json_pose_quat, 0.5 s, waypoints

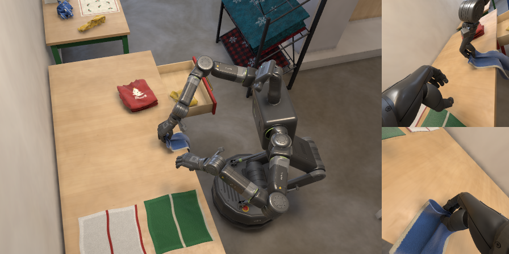R 596 2 823, -14 -4 -99, 96 25 -14, 0, tips 17 43 122, 23 57 125, 4 54 124, -13 51 122, -28 52 110. L 517 251 943, 22 -17 -96, -77 57 -28, 40, tips 14 -19 124, 21 -74 125, 4 -74 125, -12 -75 122, -28 -76 110. Base. Camera 667 1136 2383, -11 -61 -78, -99 10 6
{"right": {"position": [0.596, 0.002, 0.823], "rotation": [0.042, -0.608, -0.791, 0.056], "gripper": 0.000, "thumb": [0.017, 0.043, 0.122], "index": [0.023, 0.057, 0.125], "middle": [0.004, 0.054, 0.124], "ring": [-0.013, 0.051, 0.122], "little": [-0.028, 0.052, 0.110]}, "left": {"position": [0.517, 0.251, 0.943], "rotation": [0.063, -0.444, 0.885, -0.126], "gripper": 0.040, "thumb": [0.014, -0.019, 0.124], "index": [0.021, -0.074, 0.125], "middle": [0.004, -0.074, 0.125], "ring": [-0.012, -0.075, 0.122], "little": [-0.028, -0.076, 0.110]}, "base": [0.000, 0.000, 0.000]}

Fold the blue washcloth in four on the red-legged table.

{"right": {"position": [0.628, 0.009, 0.822], "rotation": [0.042, -0.597, -0.800, 0.054], "thumb": [0.019, 0.065, 0.112], "index": [0.020, 0.041, 0.119], "middle": [0.004, 0.049, 0.121], "little": [-0.028, 0.053, 0.110]}, "left": {"position": [0.517, 0.252, 0.943], "thumb": [0.015, -0.019, 0.124]}}
